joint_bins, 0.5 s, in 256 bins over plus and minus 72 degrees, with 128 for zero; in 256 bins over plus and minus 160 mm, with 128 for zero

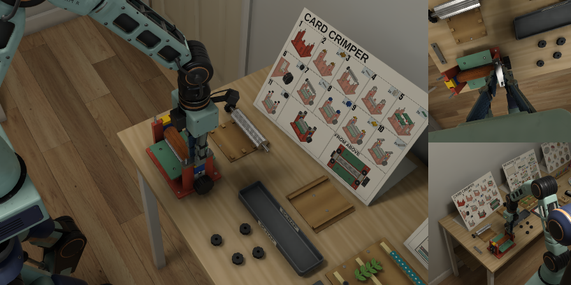R joints 16 26 -2 115 2 39 -18, 445 -133 132, 1 0 -100, -3 -100 0, 17. Torso joints 376. Base. Camera 63 -766 1104, 35 51 -78, 83 -56 1

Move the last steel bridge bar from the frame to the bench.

128 122 128 126 128 136 128 0 128 128 128 128
